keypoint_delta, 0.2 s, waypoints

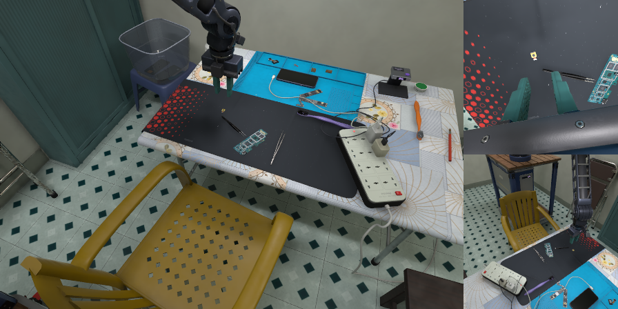R -34 565 725, 0 100 -1, 92 0 -40, 30. Camera 666, -1 77 64, 100 1 0

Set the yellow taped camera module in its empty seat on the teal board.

R498539513500500502500500502
